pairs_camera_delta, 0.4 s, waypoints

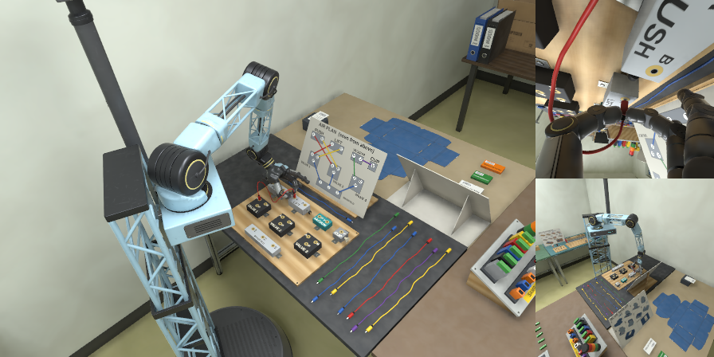R 126 74 1903, 63 76 16, 52 -57 64, 5, tips 0 -16 158, 30 95 176, 0 12 161, -30 95 176. Camera 1393, -11 -75 -66

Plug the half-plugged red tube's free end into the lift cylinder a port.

position x=+1 y=+6 z=+4 rotation rx=+0.0 ry=-0.1 rz=+0.1 grip=-5 thumb thumb_x=+0 thumb_y=+14 thumb_z=-8 index index_x=+0 index_y=-1 index_z=+1 middle middle_x=+0 middle_y=-22 middle_z=-14 ring ring_x=+0 ring_y=+0 ring_z=+1
